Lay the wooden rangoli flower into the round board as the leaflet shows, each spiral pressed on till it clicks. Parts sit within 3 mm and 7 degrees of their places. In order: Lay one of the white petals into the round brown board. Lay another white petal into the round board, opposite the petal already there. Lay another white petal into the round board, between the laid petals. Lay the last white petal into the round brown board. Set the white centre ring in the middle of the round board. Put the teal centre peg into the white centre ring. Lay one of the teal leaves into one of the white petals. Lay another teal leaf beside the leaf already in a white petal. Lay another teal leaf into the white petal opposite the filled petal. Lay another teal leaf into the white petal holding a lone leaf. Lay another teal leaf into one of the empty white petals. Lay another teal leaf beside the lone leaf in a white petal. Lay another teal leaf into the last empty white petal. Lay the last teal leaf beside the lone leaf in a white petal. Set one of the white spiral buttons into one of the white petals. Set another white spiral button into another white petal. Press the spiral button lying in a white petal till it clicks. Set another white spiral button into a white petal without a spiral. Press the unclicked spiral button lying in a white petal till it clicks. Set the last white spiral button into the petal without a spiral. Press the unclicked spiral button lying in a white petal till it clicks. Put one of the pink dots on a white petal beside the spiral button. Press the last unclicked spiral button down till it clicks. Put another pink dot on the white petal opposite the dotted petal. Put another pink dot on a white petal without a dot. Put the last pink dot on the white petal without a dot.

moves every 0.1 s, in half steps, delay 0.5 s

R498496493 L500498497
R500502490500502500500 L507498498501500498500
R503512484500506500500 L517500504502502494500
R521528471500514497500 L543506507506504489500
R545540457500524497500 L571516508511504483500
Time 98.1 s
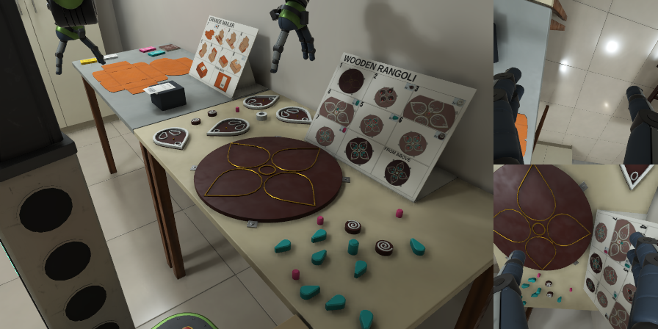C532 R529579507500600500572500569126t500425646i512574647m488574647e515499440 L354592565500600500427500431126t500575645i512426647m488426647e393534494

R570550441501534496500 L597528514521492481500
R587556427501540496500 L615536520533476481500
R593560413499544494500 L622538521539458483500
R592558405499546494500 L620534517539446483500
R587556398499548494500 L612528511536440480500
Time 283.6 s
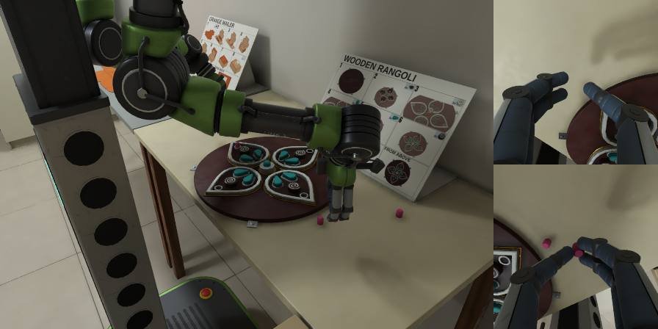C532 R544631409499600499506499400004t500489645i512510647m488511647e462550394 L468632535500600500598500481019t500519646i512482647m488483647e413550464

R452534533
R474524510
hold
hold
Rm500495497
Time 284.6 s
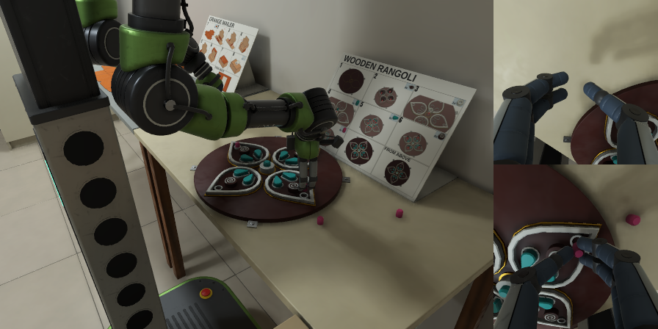C532 R531636442500600500506500400004t500489645i512510647m488511647e466550379 L466633537500600500598500481019t500519646i512482647m488483647e415551465

R499518502491500500500 Lt500517499
R499516502
R500512500
R498508499
R498504499
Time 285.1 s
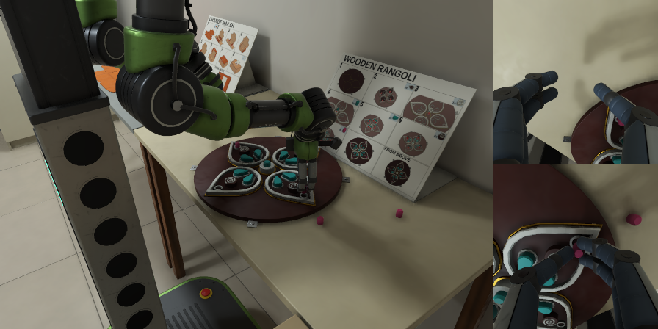C532 R531638442500600495506495400004t500489645i512510647m488511646e467550379 L466633537500600500598500481053t500536646i512466647m488466647e415551465

R498504499
R498504499500500500500
hold
hold
Rt500503499i500497499m500497499 L500498500
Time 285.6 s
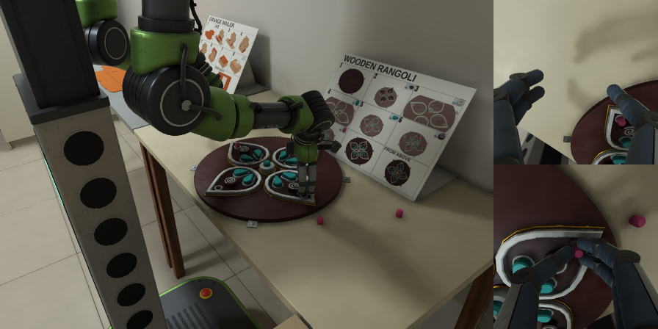C532 R531641442500600492506492401004t500489645i512510647m488511646e470551380 L466633537500600500598500481079t500549645i512452647m488452647e415551465

Rt500501500i500499500m500499500
Rt500499500i500501500m500501500
Rt500498500i500502500m500502500
Rt500497499i500504500m500503499
Rt500495500i500505501m500504500
Rt500492500i500508501m500506500
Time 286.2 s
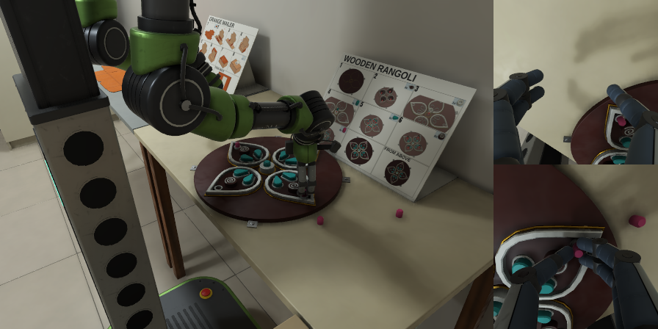C532 R531641442501600492506492401004t500489645i512510646m488511646e470551380 L466633537500600500598500481080t500549645i512452647m488452647e415551465

Rt500492501i500509502
Rt500491501i500510501m500506500
Ri500508502
R497500498t500491502i500507502m500505501
R497488498m500504501
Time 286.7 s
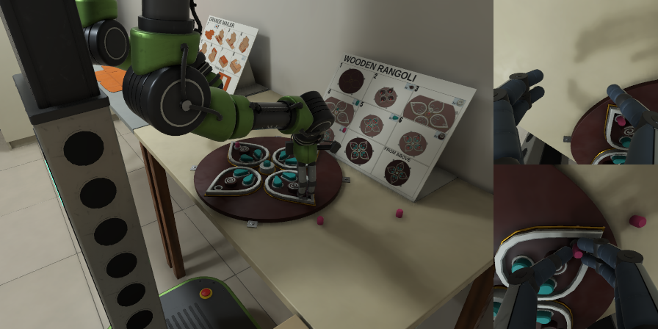C532 R531641442501600492506492401008t500487645i512511645m488514646e470551380 L466633537500600500598500481080t500549645i512452647m488452647e415551465

R502474497t500491502
R523458492502498501500m500498500
R551452483502494501500t500499500i500497499m500497500
R585462472504488500500t500504500i500496499
R610478463504486500500t500506499i500496499m500498500
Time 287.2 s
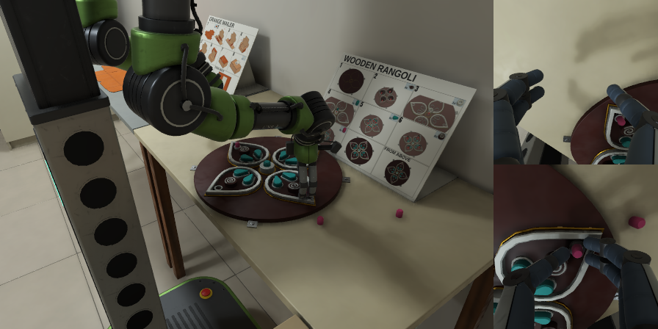C532 R532641442501600491506491401018t500484644i512518646m488519646e470551380 L466633537500600500598500481080t500549645i512452647m488452647e415551465

R626490459504482500500
R632496457504482500500i500498500
R630498456504480500500t500501500i500499500
R629500458504482500500
R624504459504482500500
